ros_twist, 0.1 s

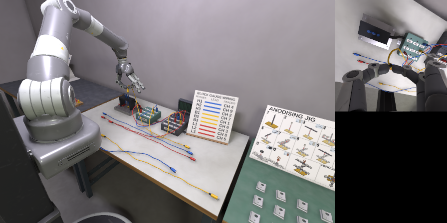R 623 327 218, 6 -9 -99, 39 -91 11, 5, tips 0 -16 159, 30 101 174, 0 11 160, -30 94 176. Camera -100 -551 667, 70 52 -49, 61 -79 4

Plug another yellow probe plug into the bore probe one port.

twist: {linear: {x: 0.038, y: -0.062, z: 0.010}, angular: {x: 0.21, y: -0.30, z: 1.16}}
gripper: {position: 0.000}
thumb: {thumb_x: 0.000, thumb_y: 0.000, thumb_z: 0.000}
index: {index_x: 0.000, index_y: 0.000, index_z: 0.000}
middle: {middle_x: 0.000, middle_y: 0.000, middle_z: 0.000}
ring: {ring_x: 0.000, ring_y: 0.000, ring_z: 0.000}
